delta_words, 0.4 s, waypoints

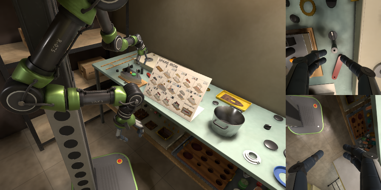R -21 623 536, 29 95 11, 89 -31 34, 49, tips 0 -34 146, 12 32 147, -12 32 147. L 22 671 1405, 0 100 -1, 85 1 53, 34, tips 0 26 145, 12 -25 146, -12 -25 147. Base. Camera 775, 3 59 81, 100 -4 0

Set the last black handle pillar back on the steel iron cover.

R tipaway 0 open 1t500500500i500500500m500500500 L right 5 down 33 away 3 ccw 1 open 1t500500500i500500500m500499500 B500500500
